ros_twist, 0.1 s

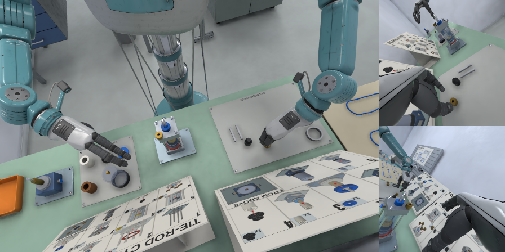R 524 -1 203, 4 47 -88, 44 78 44, 96, tips 15 -12 123, 21 106 124, 4 106 125. L 395 410 62, 0 0 -100, -63 77 0, 20, tips 15 -22 124, 15 -71 126, 6 -43 74. Base. Camera 658 256 669, -42 -15 -90, -14 99 -10

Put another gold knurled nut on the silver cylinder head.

right_twist: {linear: {x: 0.000, y: 0.000, z: 0.000}, angular: {x: 0.00, y: 0.00, z: 0.00}}
right_gripper: {position: 0.096}
right_thumb: {thumb_x: 0.000, thumb_y: 0.000, thumb_z: 0.000}
right_index: {index_x: 0.000, index_y: 0.000, index_z: 0.000}
right_middle: {middle_x: 0.000, middle_y: 0.000, middle_z: 0.000}
left_twist: {linear: {x: 0.000, y: 0.000, z: 0.000}, angular: {x: 0.00, y: 0.00, z: 0.00}}
left_gripper: {position: 0.020}
left_thumb: {thumb_x: 0.000, thumb_y: 0.000, thumb_z: 0.000}
left_index: {index_x: 0.000, index_y: 0.000, index_z: 0.000}
left_middle: {middle_x: 0.000, middle_y: 0.000, middle_z: 0.000}
cmd_vel: {linear: {x: 0.000, y: 0.000}, angular: {z: 0.00}}
